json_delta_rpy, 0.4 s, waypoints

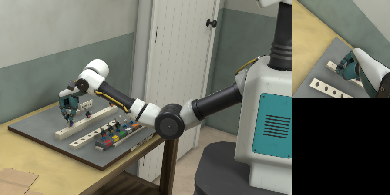R 681 -245 113, 0 -1 -100, 96 -27 0, 0, tips 15 37 124, 16 57 126, 7 44 66, -9 41 58, -21 40 53. Base. Camera 79 1024 773, 23 -90 -38, -96 -28 9

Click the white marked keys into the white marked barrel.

{"arm": {"position": {"x": -70.2, "y": -61.3, "z": 0.0}, "rotation": {"roll": 0.3, "pitch": 0.2, "yaw": 1.1}, "thumb": {"thumb_x": 1.4, "thumb_y": 11.6, "thumb_z": -3.7}, "index": {"index_x": 1.6, "index_y": -11.4, "index_z": -4.4}, "middle": {"middle_x": 0.0, "middle_y": 1.2, "middle_z": -3.0}, "ring": {"ring_x": -1.0, "ring_y": 1.0, "ring_z": -1.8}, "little": {"little_x": -0.1, "little_y": 1.1, "little_z": -1.3}}}
